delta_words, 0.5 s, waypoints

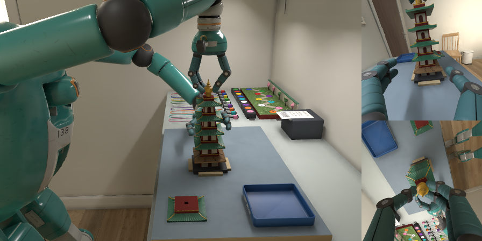R 70 206 780, 0 100 0, -95 0 31, 13, tips 0 -16 145, 12 16 146, -12 13 146. L 78 365 879, 4 3 -100, -98 21 -3, 100, tips 0 59 146, 12 -58 147, -12 -58 147. Base. Camera 464, -1 36 93, 100 3 0

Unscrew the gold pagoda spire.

R up 1 away 2 ccw 59 close 13t500530483i500474488m500476488 L down 1 open 1t500501500i500499500m500499500 B500500500
